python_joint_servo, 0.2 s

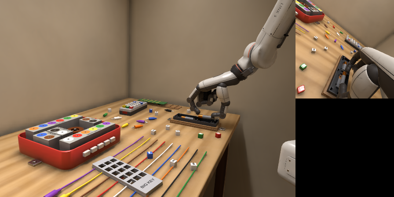R joints 6 23 125 82 35 -139, 592 76 38, 8 7 -99, 75 66 11, 25, tips 23 35 155, 23 99 158, 9 64 89, -15 61 80, -31 59 72. Torso joints 493. Base. Camera -106 559 281, 92 -32 -21, -32 -95 3
arm.servo_j([0.106, 0.410, 2.177, 1.439, 0.610, -2.427])
arm.gripper.move(0.025)
arm.move_thumb(0.023, 0.035, 0.155)
arm.move_index(0.023, 0.099, 0.158)
arm.move_middle(0.009, 0.064, 0.089)
arm.move_ring(-0.015, 0.061, 0.080)
arm.move_little(-0.031, 0.059, 0.072)
torso.move(0.493)
base.move(0.000, 0.000, 0.000)

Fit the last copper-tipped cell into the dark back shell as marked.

arm.servo_j([0.105, 0.411, 2.180, 1.454, 0.611, -2.449])
arm.gripper.move(0.010)
arm.move_thumb(0.024, 0.049, 0.150)
arm.move_index(0.025, 0.085, 0.153)
arm.move_ring(-0.014, 0.060, 0.079)
arm.move_little(-0.030, 0.059, 0.073)
